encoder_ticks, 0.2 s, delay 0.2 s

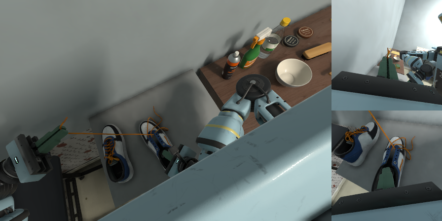R joints 94 23 -95 138 -155 95 88, 385 -8 115, 64 27 -72, 38 -92 0, 0. L joints 94 52 -61 87 -18 56 -75, 561 168 375, 8 -100 5, -100 -8 0, 3. Torso joints 440. Base. Camera 307 -37 744, 33 -11 -94, -59 -80 -11
3114,2311,971,3615,284,3126,3052,0,3123,2643,1358,3033,1839,2686,1192,3,440,0,0,2048

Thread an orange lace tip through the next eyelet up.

3112,2311,969,3614,282,3124,3052,0,3202,2637,1352,2952,1846,2755,1242,6,441,0,0,2048
